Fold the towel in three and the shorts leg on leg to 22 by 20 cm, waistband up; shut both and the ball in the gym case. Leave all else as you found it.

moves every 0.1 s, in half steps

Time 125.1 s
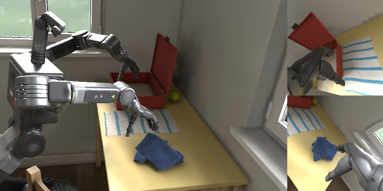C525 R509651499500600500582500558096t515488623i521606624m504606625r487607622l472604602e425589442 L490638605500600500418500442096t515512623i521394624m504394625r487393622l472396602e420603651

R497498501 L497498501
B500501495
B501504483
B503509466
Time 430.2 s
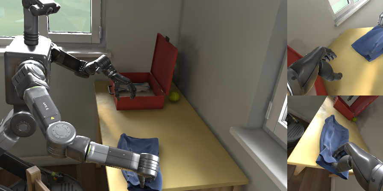C525 R514696472501600508509492599016t515535623i521564625m504568625r487561622l472563610e441635451 L488662594521595478406526522059t515490624i521416626m504416625r487416622l472413609e417656672

R490504478499504502500
R492504480499504502500
R493504483497504501500
R492504485498504499500
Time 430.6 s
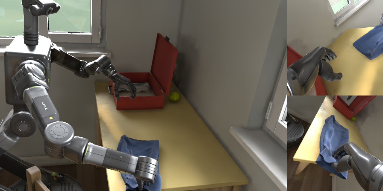C525 R513696468501600508511492599016t515535623i521564625m504568625r487561622l472563610e440635450 L488662594521595478406526522059t515490624i521416626m504416625r487416622l472413609e417656672

R492502487
R493502489
hold
hold
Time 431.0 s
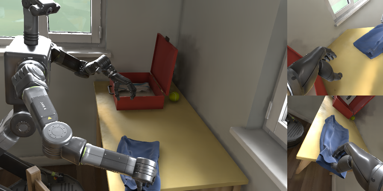C525 R513696466501600508512492599019t515532624i521565625m504568625r487561622l472563610e439634449 L488662594521595478406526522059t515490624i521416626m504416625r487416622l472413609e417656672

hold
R497500495497502501500
R496496492
R497496491499502502500t500497501i500501501m500500501r500502500l500502500
R496498492499504502500t500495501i500502501r500505500l500505500
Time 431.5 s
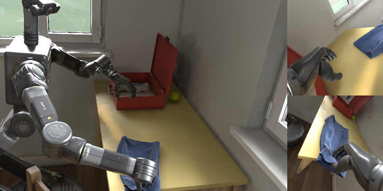C525 R512696465500600508513492599021t515531624i521566626m504568625r487562622l472564610e439634448 L488662594521595478406526522059t515490624i521416626m504416625r487416622l472413609e417656672

R496498494t500489500i500508500m500505500r500510500l500512500
R496500494498504499500t500496500i500501500m500499500r500505500l500505500
R496500494t500494500i500506500m500503500r500507500l500506499
R496500494500504500500t500498500i500503500m500501500r500503500l500502499
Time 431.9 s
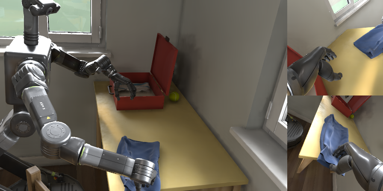C525 R512696464501600508516492598034t515523624i521571626m504572626r487571622l472573609e438634448 L488662594521595478406526522059t515490624i521416626m504416625r487416622l472413609e417656672

R496500492500504500500t500492500i500510499m500507499r500508500l500508500
R496500494500504500500t500498500i500504499m500502499r500502500l500501500
R496498494498504499500t500494500i500508499m500506499r500505500l500505500
R495498496498504499500t500497500m500503500l500503500
